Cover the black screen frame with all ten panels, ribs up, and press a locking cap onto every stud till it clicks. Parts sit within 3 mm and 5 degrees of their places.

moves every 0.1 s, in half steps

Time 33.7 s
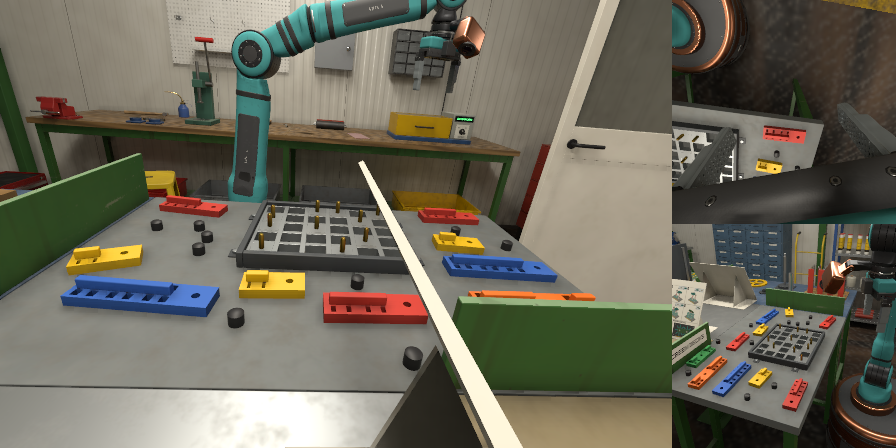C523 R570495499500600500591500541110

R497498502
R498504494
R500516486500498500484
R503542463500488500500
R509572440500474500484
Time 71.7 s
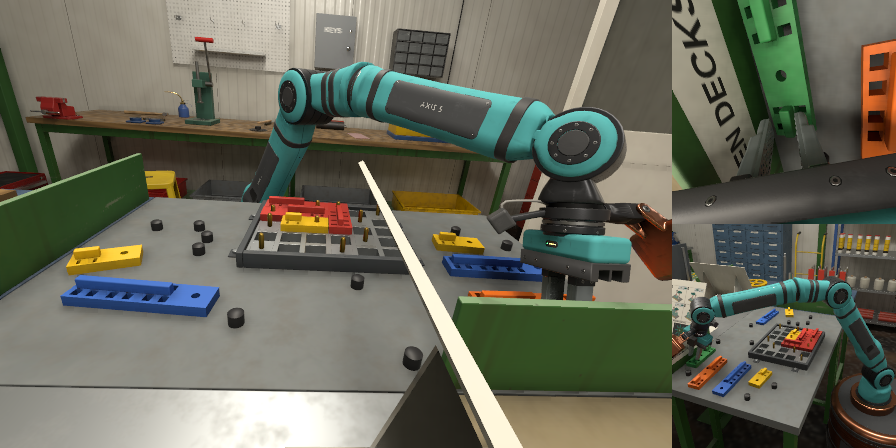C523 R577566328502594466492534594024

hold
hold
hold
R498498501500500500476
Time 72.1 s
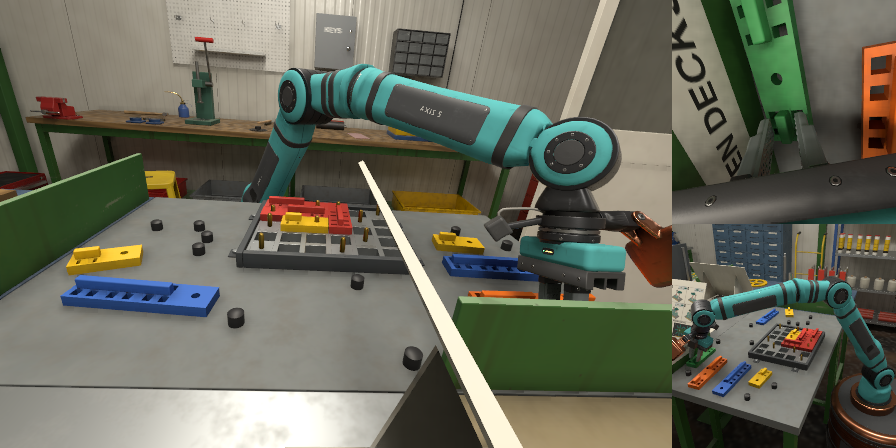C523 R577568328502594466492534594024

hold
hold
hold
R497500500
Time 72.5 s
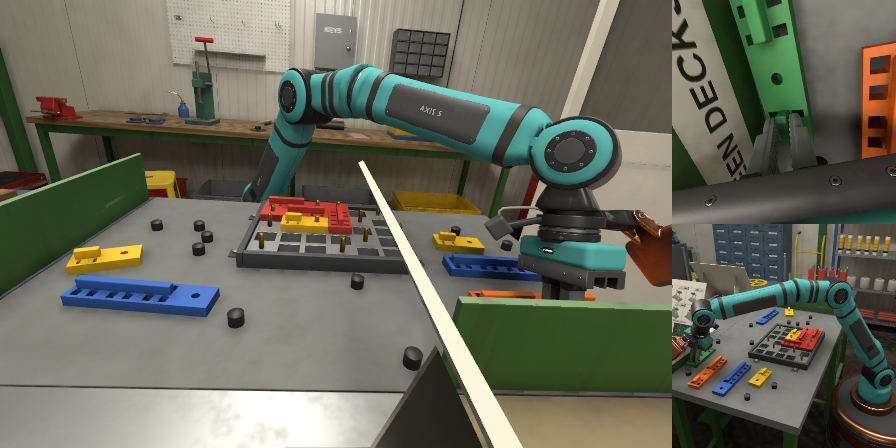C523 R577567328502594466492534594013

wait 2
R496486508
R496470518
R492432530
R486402542499504498500
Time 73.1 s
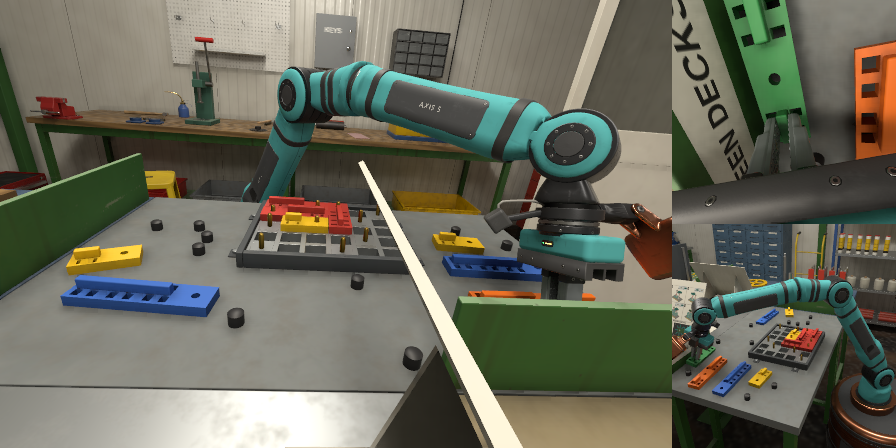C523 R577565330502594466492534594011

R463398568503518498500
R436412597507536500500
R415444615512556499500
R407468620516570498500
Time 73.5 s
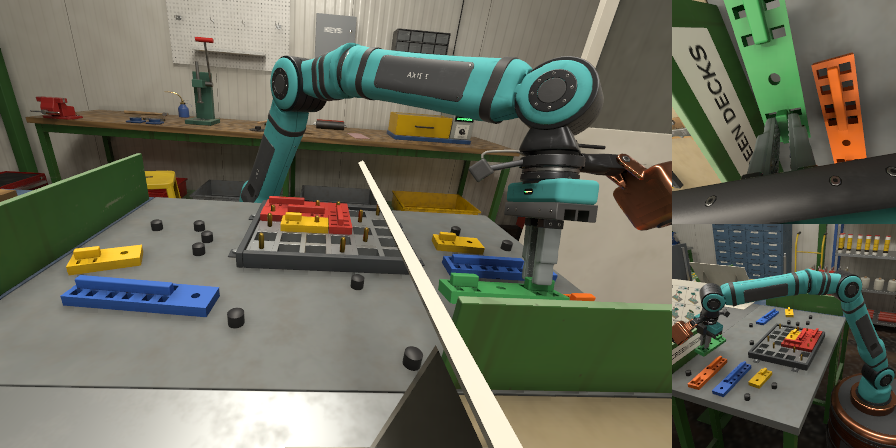C523 R570551342499595468506532595011

R405486622518580497500
R407494620518584494500
R407498620518586494500
R408498619517586493500
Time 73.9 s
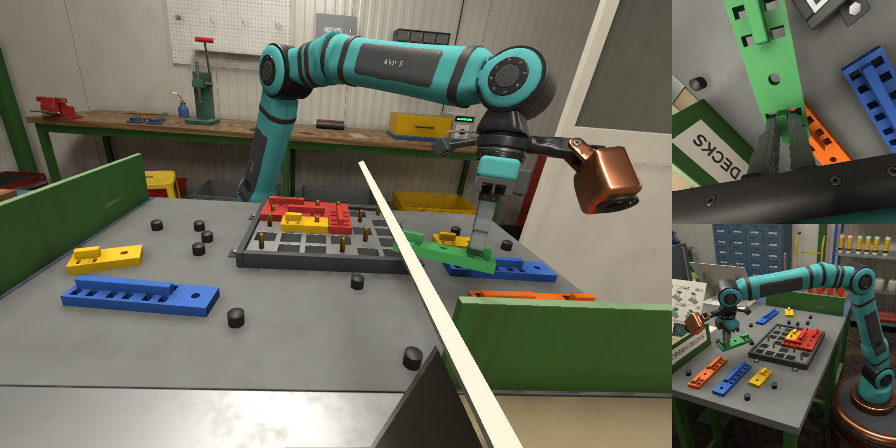C523 R557550359491597479545523586011

R408498619517586490500
R411498620514586488500
R411496620512586486500
R411496620511586485500
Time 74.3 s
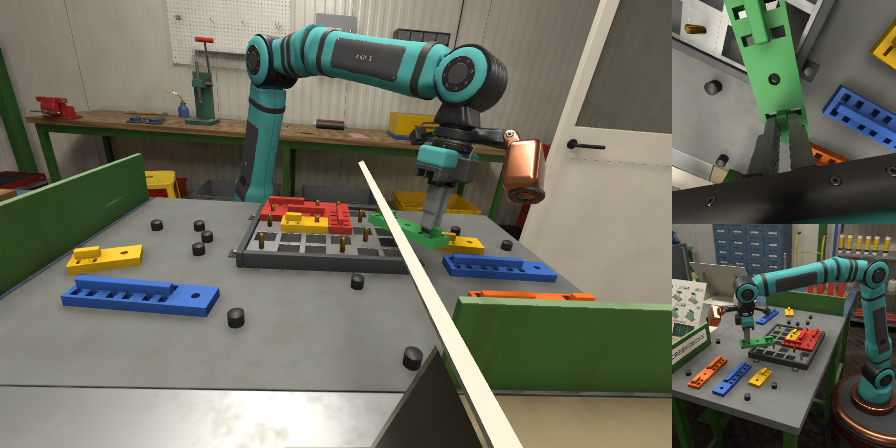C523 R544550377490599491579513559011

R411498620511586485500
R411498620508584484500
R411500620507572485500
R411504617504558488500
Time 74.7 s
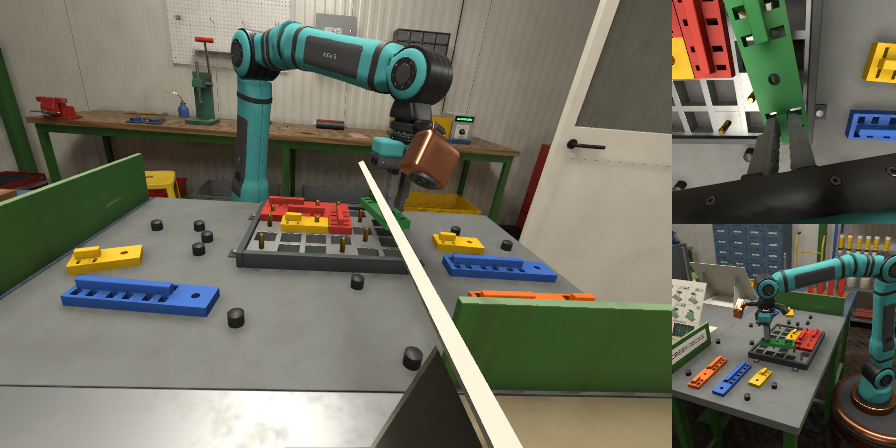C523 R531550395497600499598504520011

R426508597503536493500
R443512572502520496500
R467510543
hold
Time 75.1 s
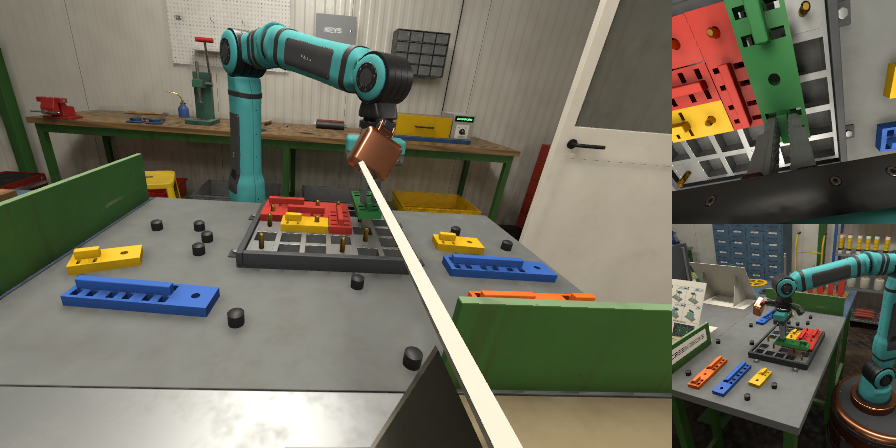C523 R521552407500600500600500505011

hold
hold
hold
R498500501502500506500
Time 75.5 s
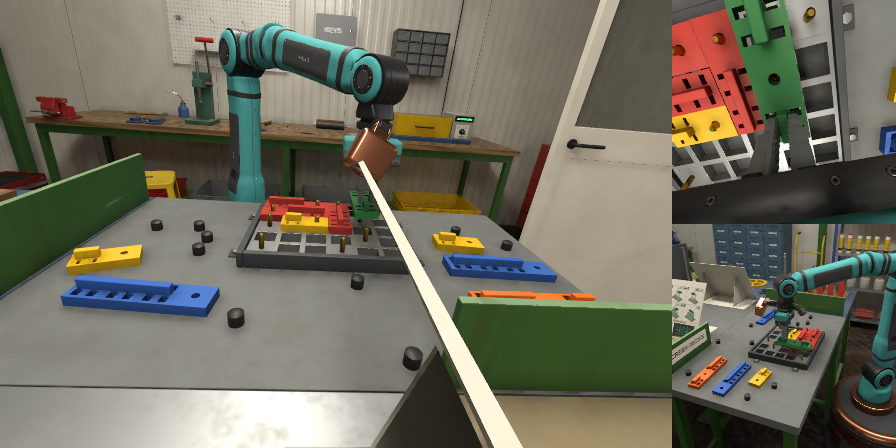C523 R520552408500600500600500504011

R498502501504500509500
R498506501504500509500
R498512501
R497516502502500503500
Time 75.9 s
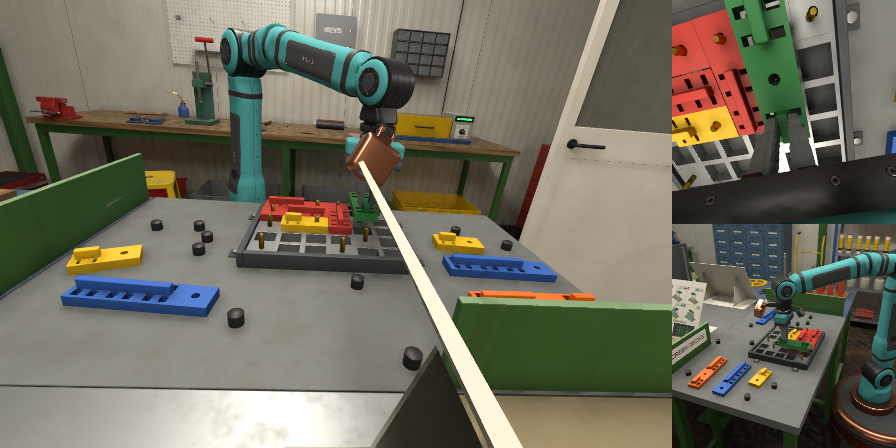C523 R520554408496600502600504504011

R497522502
R498524501
R498524501
R498522501
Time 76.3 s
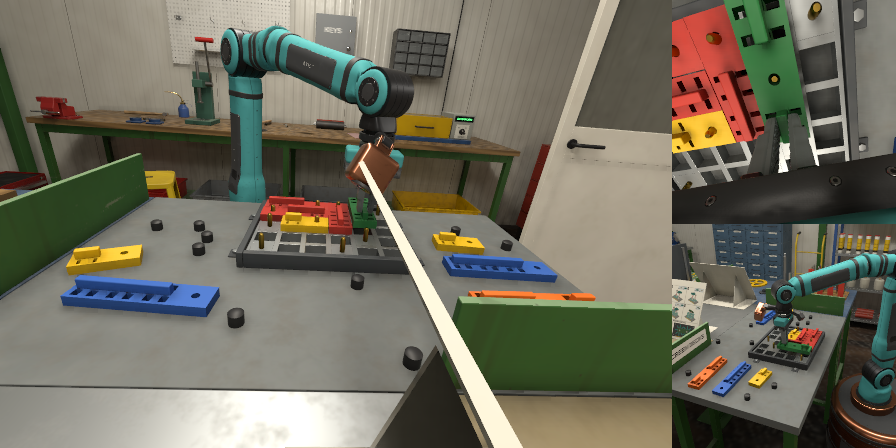C523 R520557408495600502600505504011

R498522501
R498520501
R498518501
hold
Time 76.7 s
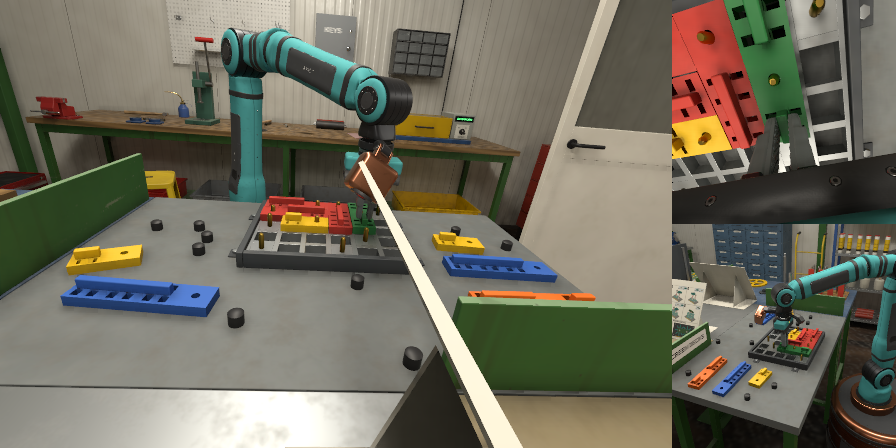C523 R520561408495600502600505504011

hold
R498500501
hold
hold
R498500501500500500518
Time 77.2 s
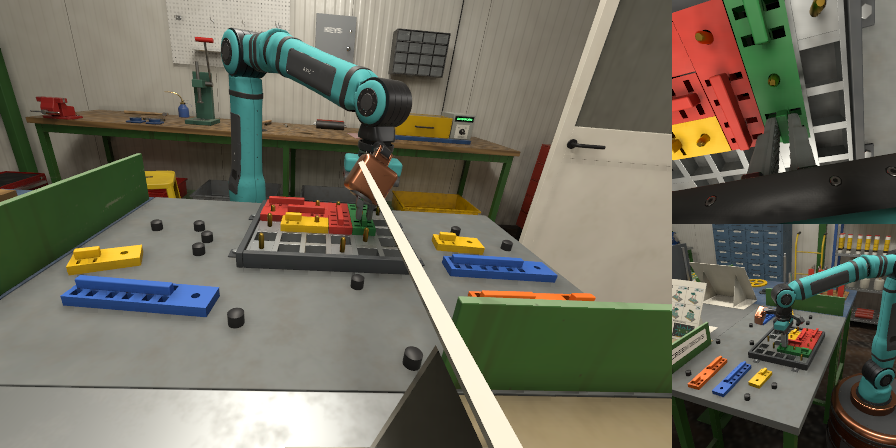C523 R520562408495600502600505504013

hold
hold
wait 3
R496482501
R488468494
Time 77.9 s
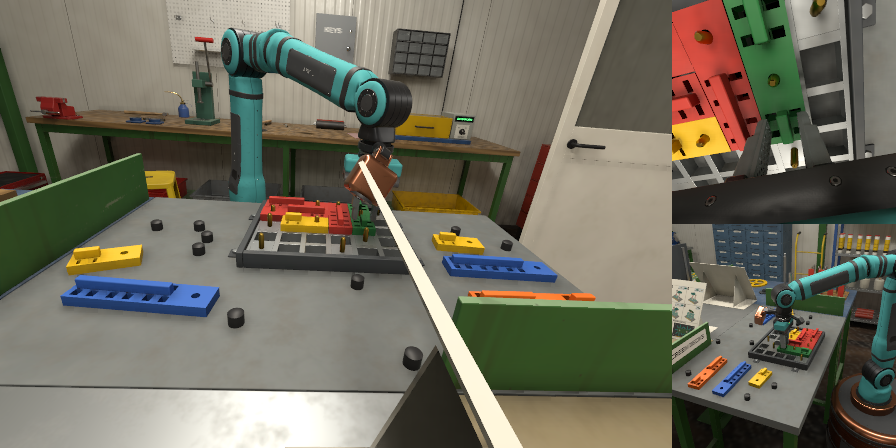C523 R520562408495600502600505504029

R459458473499496498500
R425458446499488498500
R392468420499468498500
R373478404499448498500
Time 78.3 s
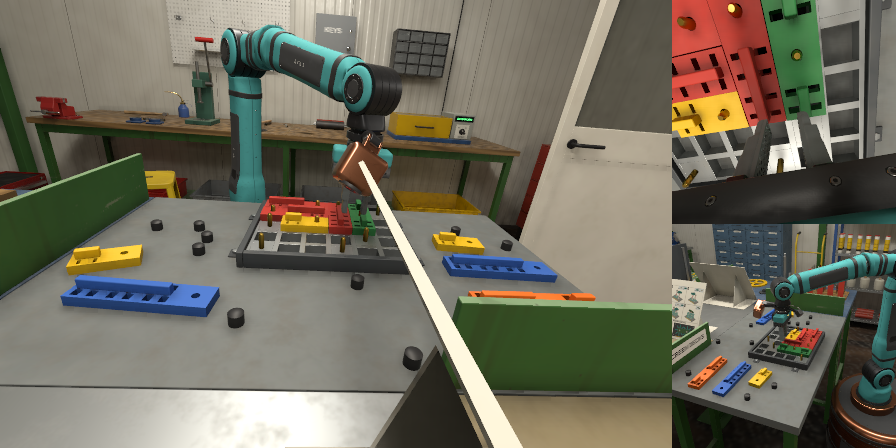C523 R512556402496600502599504510029

R363488396499430498500
R357494393499420498500
R356498391499414498500
R355498392499410498500
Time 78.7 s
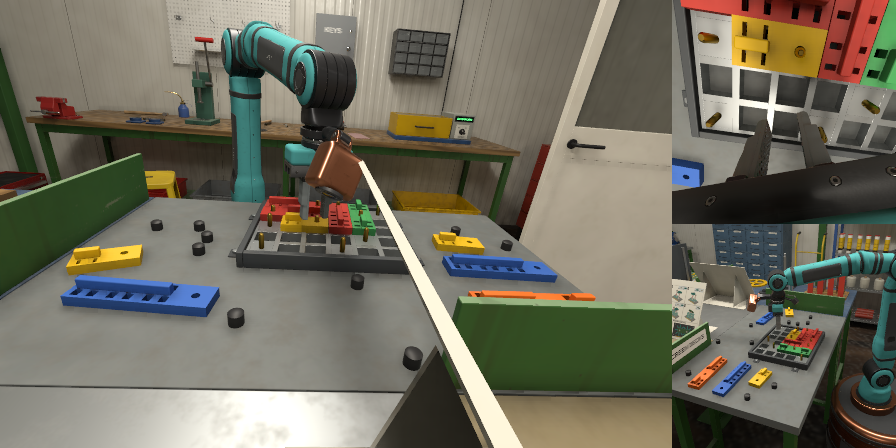C523 R495555389497600501591503540029

R355498392499408498500
R355498392499408498500
R356498391499408498500
R355500392500410500500
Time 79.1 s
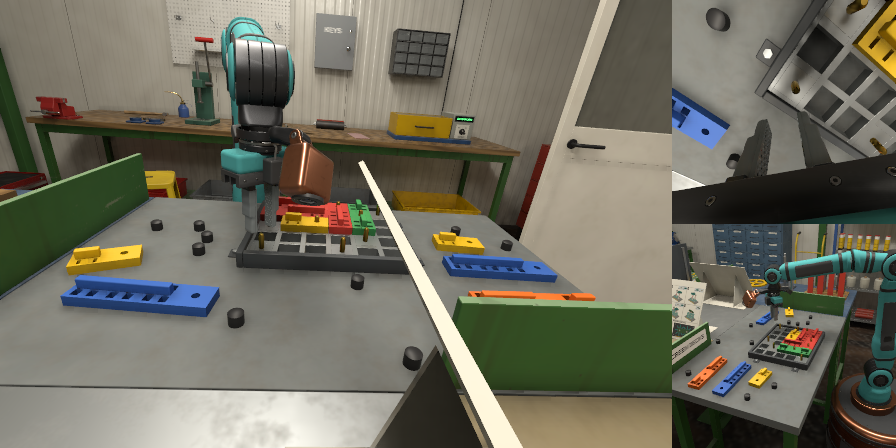C523 R471555370499600499558501581029

R356500391502410499500
R356502394502414499500
R364510398502428499500
R373520408500446500500
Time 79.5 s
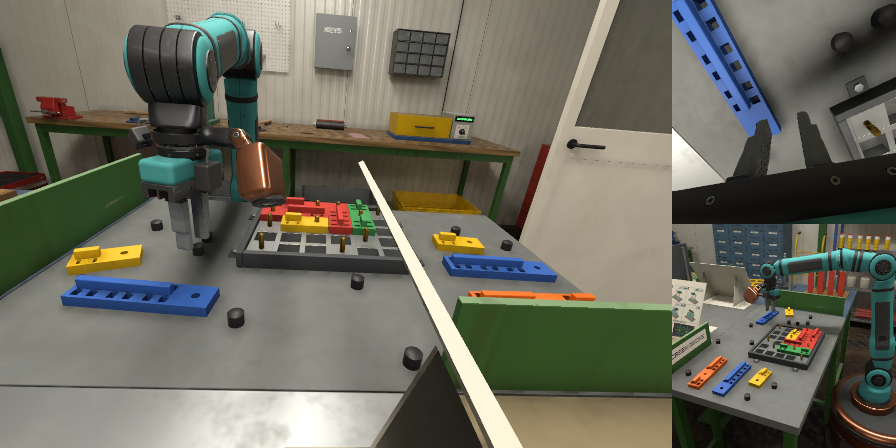C523 R450555354500600500517500598029

R403532429500468500500
R435536453
R465528476
R486516490500498503500
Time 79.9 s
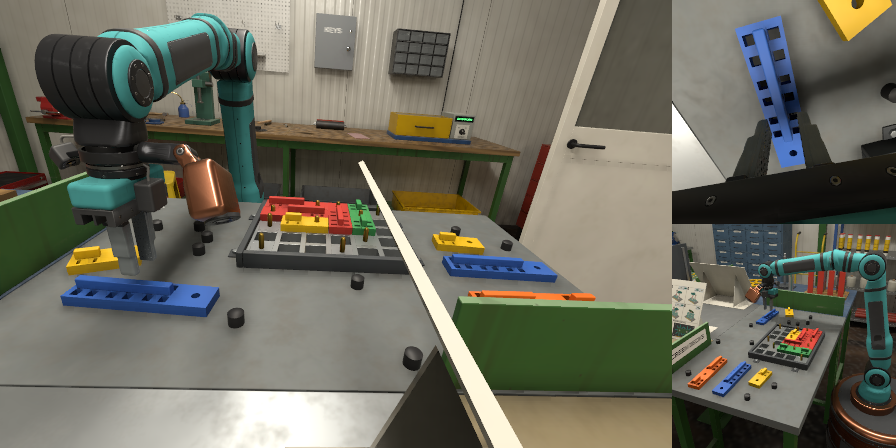C523 R437560345501600500504500600029

hold
hold
hold
hold
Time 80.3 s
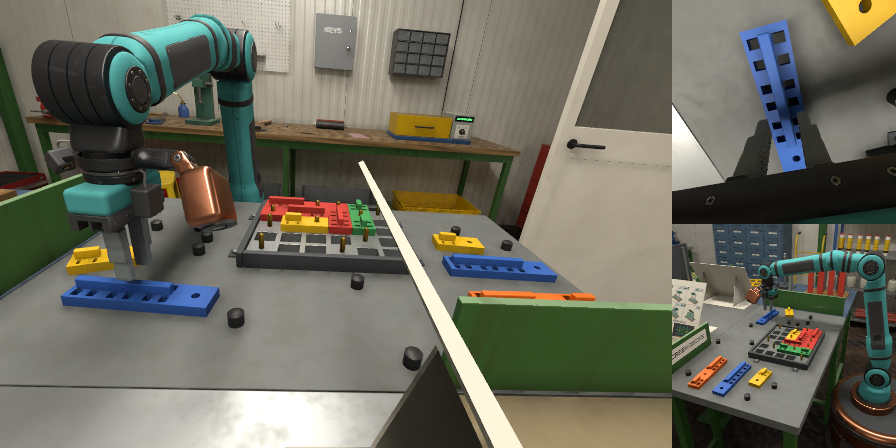C523 R436561344500600500503500600029

hold
hold
R502498503
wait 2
R505508504
R505522504
R505534504
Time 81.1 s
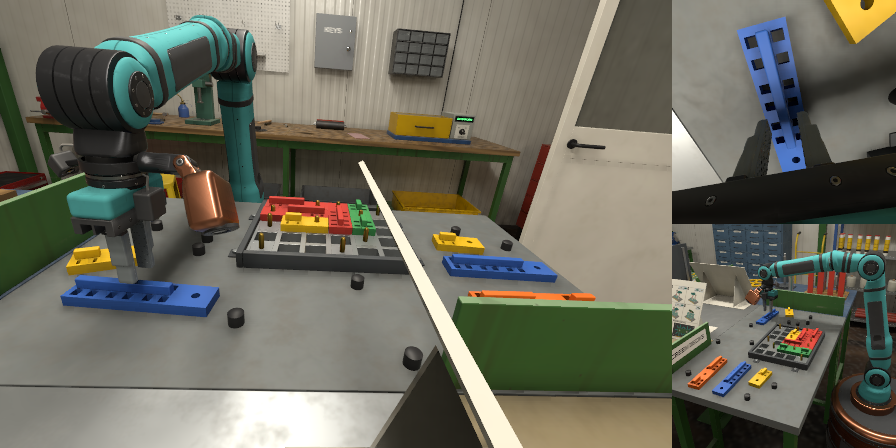C523 R437563344500600500503500600029

R502540503
R501534502
R501524502
hold
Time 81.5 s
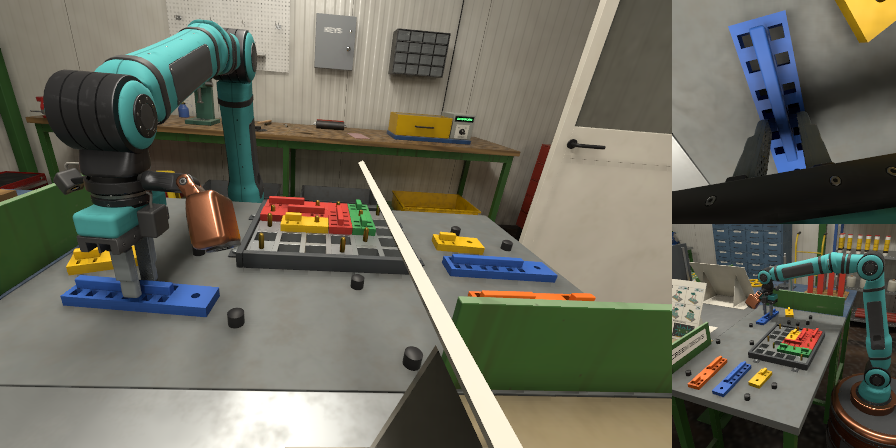C523 R437569344500600500503500600029

hold
hold
R500500503499500498471
hold
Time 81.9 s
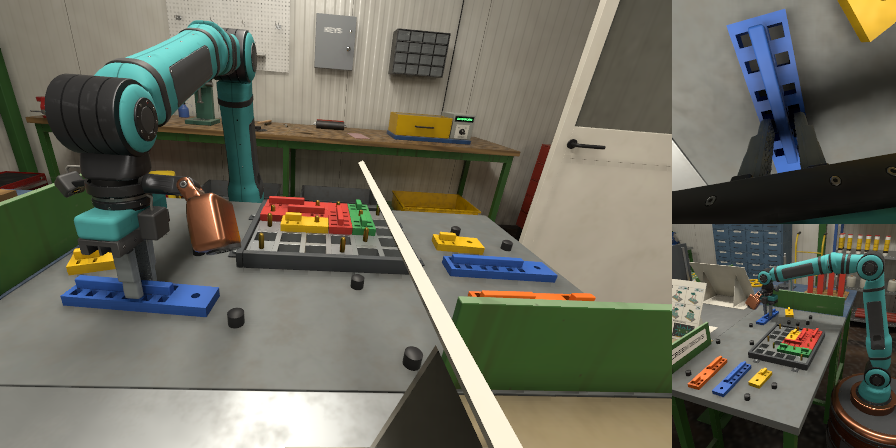C523 R437569344500600500503500600013

R500498503
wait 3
R501482502
R502462503
R509426509
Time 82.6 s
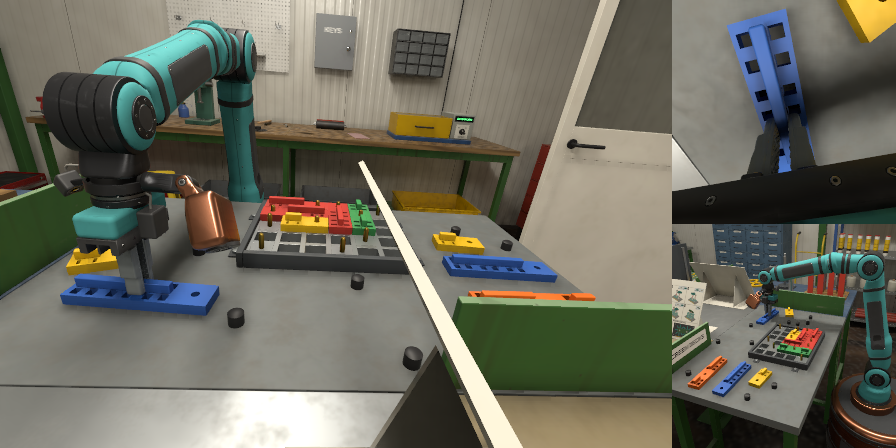C523 R437568344501600500503500600011

R521396519
R553392543498498501500
R586408569
R615440590500496500500
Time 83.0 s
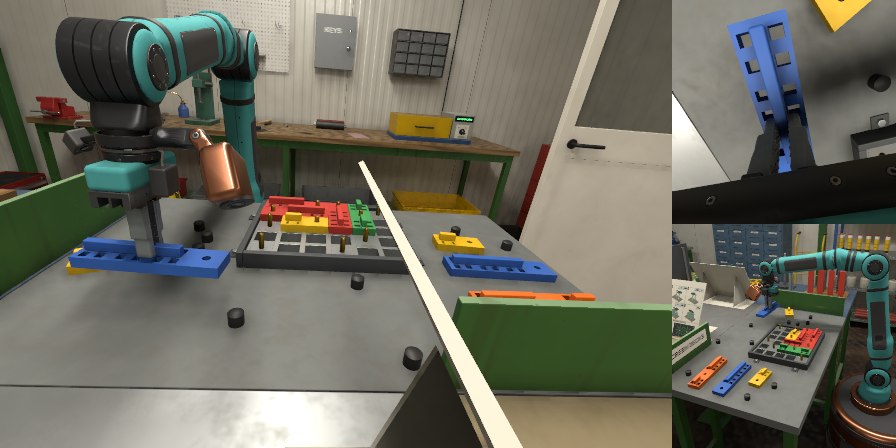C523 R443554349500600499503501600011

R631468601500496500500
R637484606502494499500
R639494610502494499500
R639496610502494499500
